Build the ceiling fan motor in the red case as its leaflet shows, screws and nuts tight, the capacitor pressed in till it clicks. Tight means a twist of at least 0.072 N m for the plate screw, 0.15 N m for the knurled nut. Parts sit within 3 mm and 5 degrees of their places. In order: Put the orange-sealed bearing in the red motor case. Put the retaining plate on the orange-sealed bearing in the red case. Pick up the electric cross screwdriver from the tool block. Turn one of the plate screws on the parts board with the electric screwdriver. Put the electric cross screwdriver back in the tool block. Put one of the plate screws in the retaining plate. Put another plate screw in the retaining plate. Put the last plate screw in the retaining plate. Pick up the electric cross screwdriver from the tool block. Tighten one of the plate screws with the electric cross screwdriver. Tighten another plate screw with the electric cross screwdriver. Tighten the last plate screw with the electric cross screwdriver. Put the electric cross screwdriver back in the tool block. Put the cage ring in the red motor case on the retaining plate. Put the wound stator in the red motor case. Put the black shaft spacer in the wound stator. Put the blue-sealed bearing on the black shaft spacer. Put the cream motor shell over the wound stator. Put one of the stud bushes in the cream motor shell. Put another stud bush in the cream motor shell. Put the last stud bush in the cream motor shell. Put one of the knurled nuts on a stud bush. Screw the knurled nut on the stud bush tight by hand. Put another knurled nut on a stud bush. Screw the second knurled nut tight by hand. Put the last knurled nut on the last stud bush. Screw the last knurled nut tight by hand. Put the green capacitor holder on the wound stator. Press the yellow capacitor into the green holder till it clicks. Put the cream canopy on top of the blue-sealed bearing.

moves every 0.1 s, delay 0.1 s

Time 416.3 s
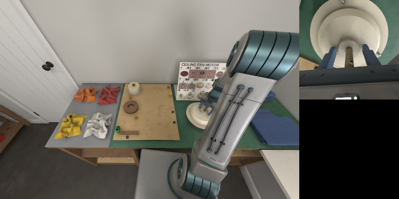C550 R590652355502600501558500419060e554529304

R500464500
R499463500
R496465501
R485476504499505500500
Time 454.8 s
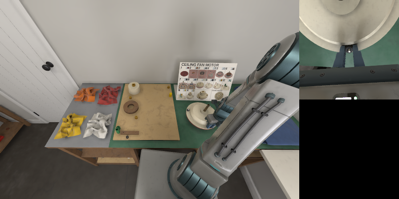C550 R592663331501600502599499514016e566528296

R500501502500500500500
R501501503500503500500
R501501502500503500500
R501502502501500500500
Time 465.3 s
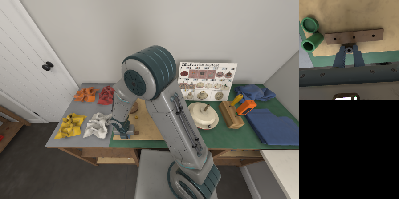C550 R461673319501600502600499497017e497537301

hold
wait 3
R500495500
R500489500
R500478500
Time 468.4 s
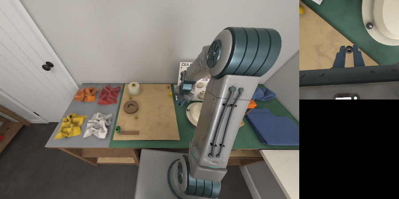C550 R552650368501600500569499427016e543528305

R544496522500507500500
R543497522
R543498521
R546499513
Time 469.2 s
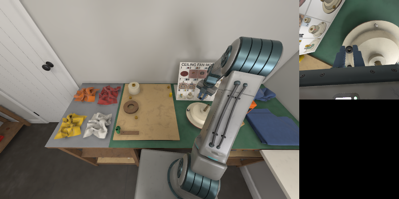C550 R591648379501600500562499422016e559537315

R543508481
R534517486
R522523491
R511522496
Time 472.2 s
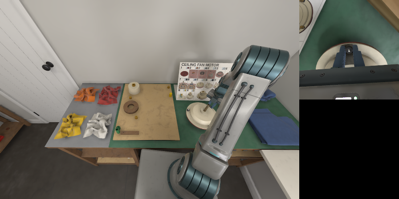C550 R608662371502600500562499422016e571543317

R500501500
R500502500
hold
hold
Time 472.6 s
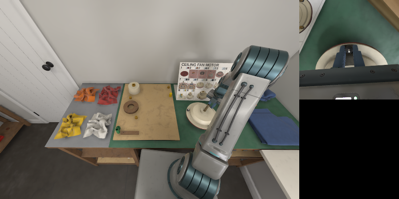C550 R608662371502600500562499422016e571543318

hold
hold
R500501500
hold
hold
R500502500500500500514
R500502500500500500510
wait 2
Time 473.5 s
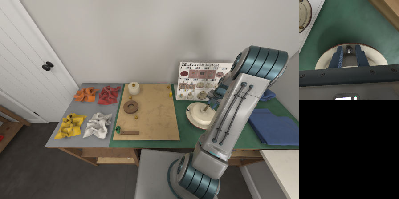C550 R608663371502600500562499422026e571544318

R500499500
hold
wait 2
R500495500
R501488500
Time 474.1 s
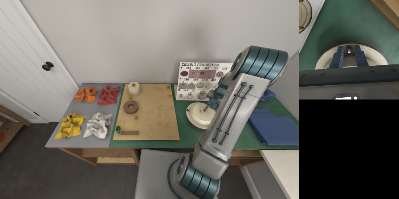C550 R608663371502600500562499422026e571544318

R501477501
R498469501
R487469504
R474475506
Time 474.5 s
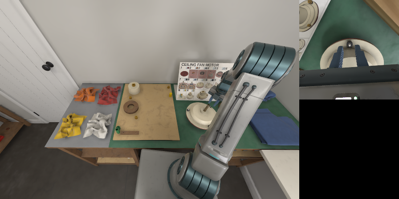C550 R608652371502600501562500422026e569540314

R464485511
R458493515
R454498516
R452499515500500500504
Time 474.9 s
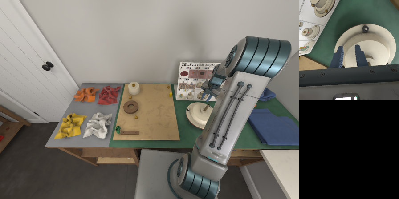C550 R592647377502600501562499422026e561536313

R451500509
R450501503500501500500
R450501496500503500500
R451501491500504500500
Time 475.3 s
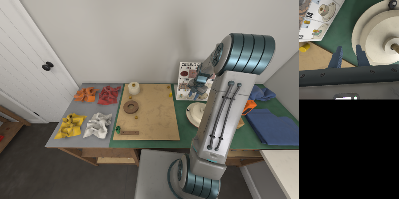C550 R571647380502600501561499421030e551534313

R452503487500504500500
R453503486500504501500
R453503486500505501500
R454503488500505500504
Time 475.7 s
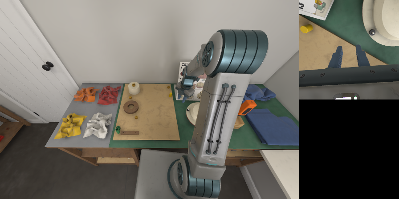C550 R551648374502600500556499417030e542531309

R454504489500504500500
R454504489500504500500
R453503488500504500500
R452502488500504501500
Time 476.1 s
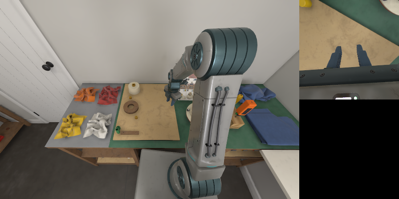C550 R531650369502600500551499414034e534529307

R452503487500504501500
R452503487500505500500
R452502488500505500500
R453501489500504500505
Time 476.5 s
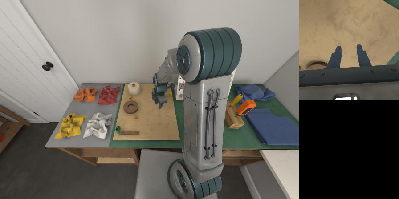C550 R510651364502600500545499411034e525529304

R455500489500504501500
R455500488500504501497
R455502488500504500500
R455505488500504500500
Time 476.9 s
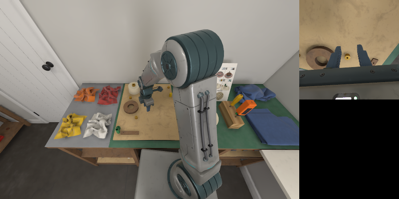C550 R491651359502600500539500408036e517529303

R459513489500503500500e481509506
R466521491500502500500e480513511
R480530496
R492533499500501501500
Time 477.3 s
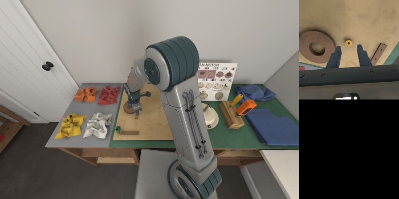C550 R475658355503600500535499406036e508533305

R500527500
R501517499
R500508499
hold
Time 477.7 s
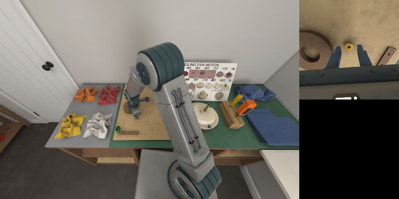C550 R474668354502600500535499406036e503539310

hold
hold
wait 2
R500503500500500500496
R499506500500500500494
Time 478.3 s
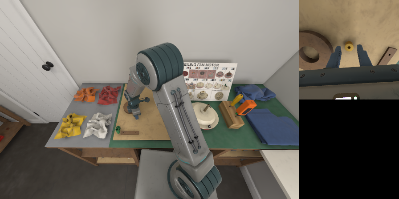C550 R474668354502600500535499406036e503539311

R499507500
R499506500
hold
hold
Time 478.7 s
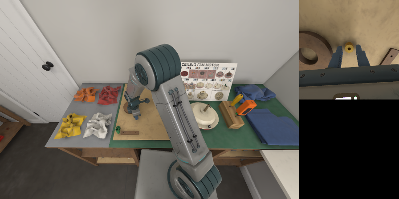C550 R474671354502600500535499406030e502540312

hold
R500500500500500500497
hold
R500501500
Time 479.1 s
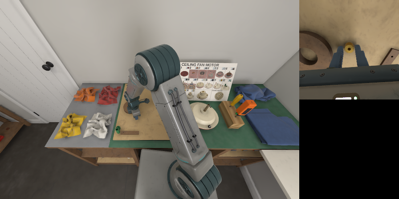C550 R474671354502600500535499406027e501541312

hold
R500501500
hold
R500500499500500500503
hold
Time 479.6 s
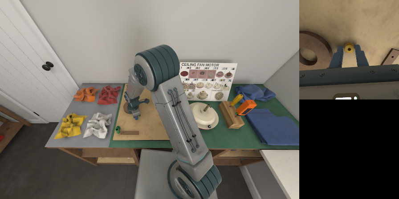C550 R474671354502600500535499406027e501541312

R500500500500500500496
hold
hold
hold
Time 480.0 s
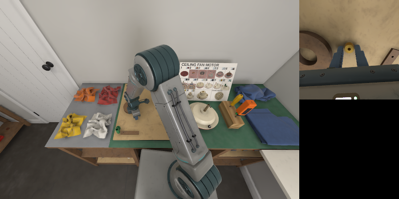C550 R474671354502600500535499406026e501541312

R501500500500500500496
hold
R500500500500500500496
hold
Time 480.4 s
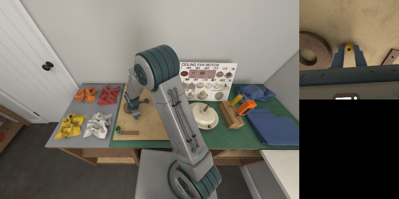C550 R474671354502600500535499406021e501541312

hold
hold
R500500500500500500496
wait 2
R500495500
R499488500
R501478500
R504470501
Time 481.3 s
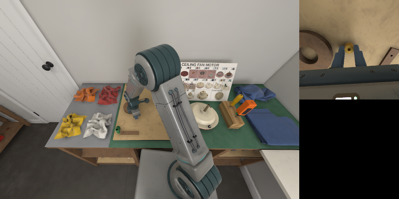C550 R473669354502600500535499406021e502540311

R517467502
R530471504
R540482504
R545493504
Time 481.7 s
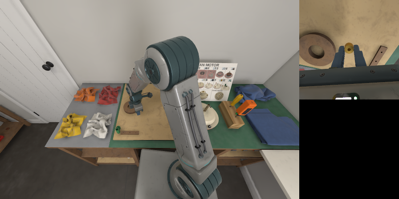C550 R480657355502600500535500406021e510533305

R547496503
R549495502
R549494502
R549494503
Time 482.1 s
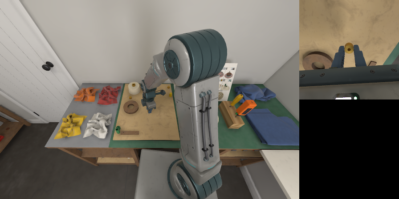C550 R500654357502600500535500406021e520529302

R548494504
R547494504
R548494505
R549494505
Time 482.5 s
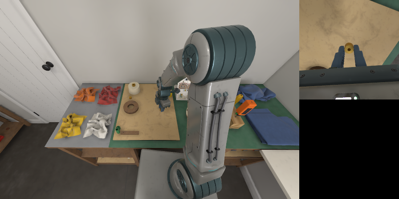C550 R520651358502600500535500406021e528526301

R550493505
R549492505
R549493505
R549494506
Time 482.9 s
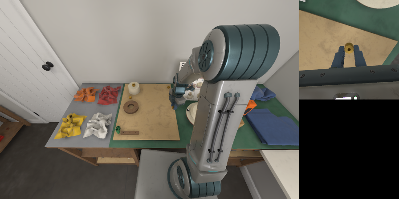C550 R541648360502600500535499406021e536526300

R548496505
R545500504
R535511503
R522521503
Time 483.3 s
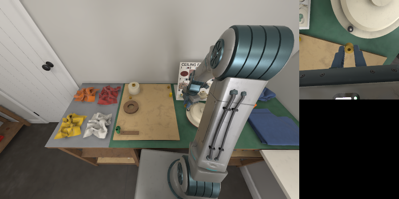C550 R561647362502600500535500406021e543527302

R510521503
R502516501
R500508500
hold
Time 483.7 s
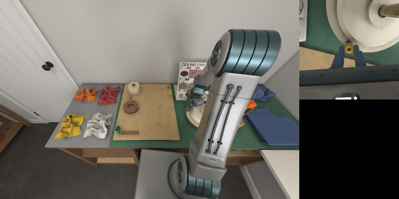C550 R567655363502600500535499406021e546530308

hold
hold
R499500500
R498500500
R498501499
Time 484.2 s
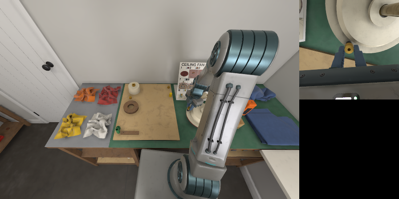C550 R567656363502600500535499406021e546530309

R499501499
R499502500
R499503500
hold
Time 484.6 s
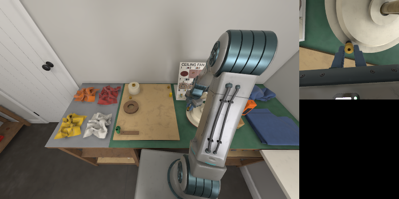C550 R567656363502600500535499406021e546531309

R500501500
R500501500
hold
R501502500
R500500500
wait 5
R501500500
hold
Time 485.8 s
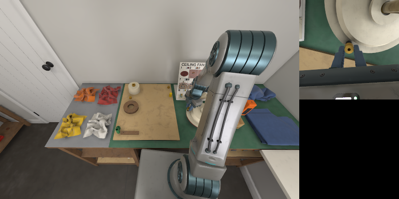C550 R566657363502600500535499406021e546531309

R501501500
hold
hold
hold
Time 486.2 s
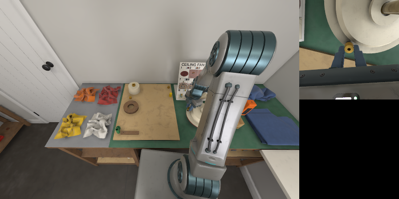C550 R567657363502600500535499406021e547531310

R501500500
R501501500
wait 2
R501501500500506500500
R501501500500517500500
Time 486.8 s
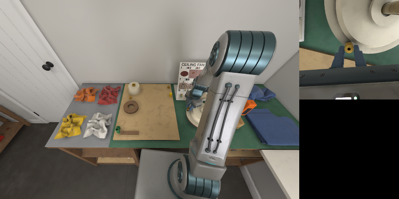C550 R567657363502600500535499406021e547531310

R501501500500525500500
R501501500500528500500
R501501499500528500500
R501501499500529499500
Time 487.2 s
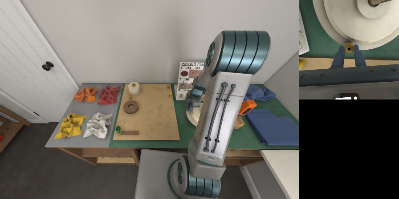C550 R567657363501600500504500400021e544531310

R501501499500529499500
R501502499500529500500
R501502498500528500500
R501501498499528500500
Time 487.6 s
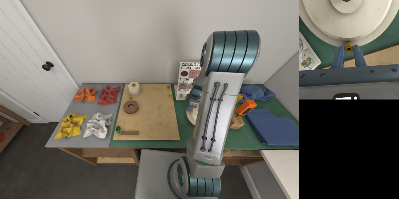C550 R567657362501600499464500407021e541532311

R500501498499529500500
R500502498499529500500
R500502498499529500500
R500502497499528500500
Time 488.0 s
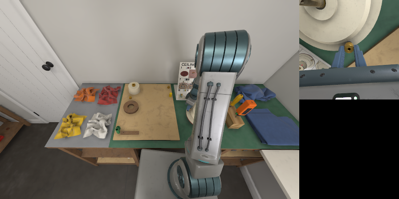C550 R567657362501600499429500429021e537532312

R500501497499522500500
R500501497499512500500
hold
hold
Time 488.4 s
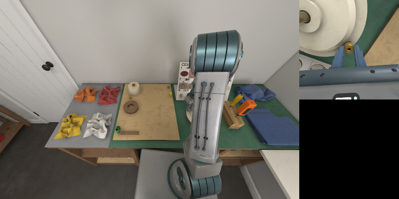C550 R567657362500600499411500454021e535533313

hold
hold
R500500497
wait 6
R500499497
R500498497
hold
hold
hold
hold
hold
R500499499500500500500
hold
hold
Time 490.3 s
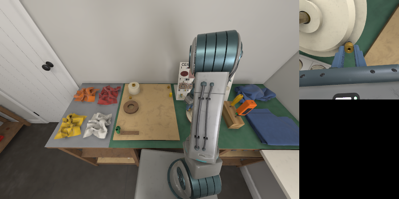C550 R567657362500600499411500454021e534533313

hold
R500500500
hold
hold
hold
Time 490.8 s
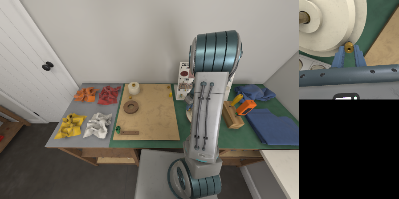C550 R567657362500600499411500454021e534533314

R500500500500500500514
R500500500500500500505
R500500500500500500496
hold
R500500499500495500500
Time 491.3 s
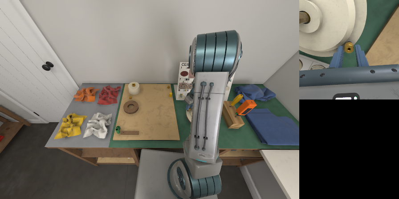C550 R567657362501600499411500454028e534533314

R500499499499478500500
R500498499499460500500
R500499499500452500500
R500500499500450500503
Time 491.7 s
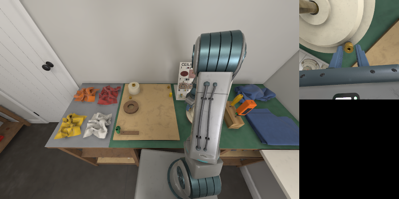C550 R567657362501600498429499429028e537532313

R500500500500450500500
R500500500500450500496
R500500500500450500500
R500500500500455500500
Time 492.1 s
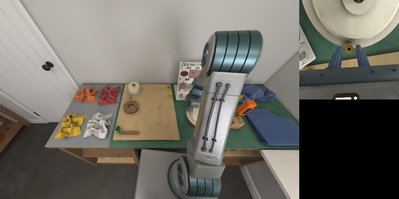C550 R567657363502600499495500400027e543531311

R500500500500473500500
hold
R500499500500499500500
R500500501500500500496
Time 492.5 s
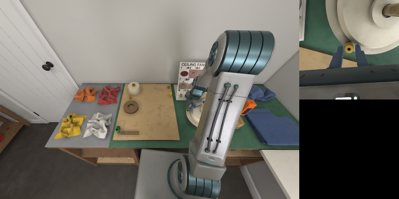C550 R567657363502600500537499407027e546531310

R500500500
R500500500500500500496
hold
R500500500500500500496
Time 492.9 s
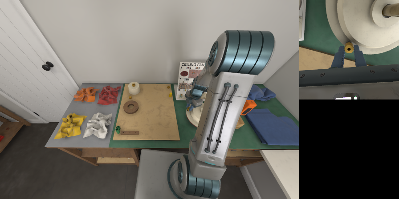C550 R567657363502600500537499407021e546531310

hold
R500500500500505500500
R500499500500523501500
R500499500500542500500
R500500500500550500500
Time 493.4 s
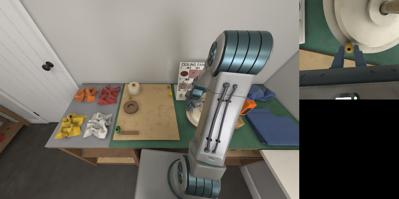C550 R567657363502600500524500403021e545531310

R500500500500551500500
R500499500500551500500
R500499499500551500500
R500499499500551500500
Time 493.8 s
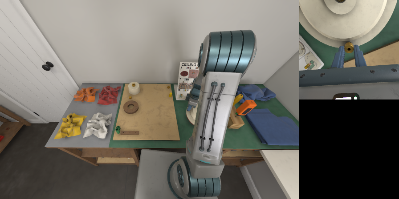C550 R567657362501600499452499412021e539532312

R501499498500546500500
R501499498500528500500
R500499498499510500500
hold
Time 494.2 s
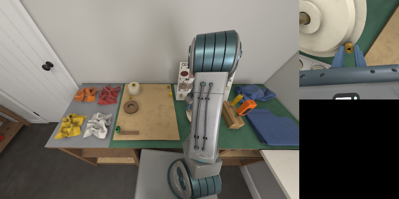C550 R567657361500600499410500456021e534533313

hold
R500499498500499500514
R500499498500499500505
R500500499500495500496
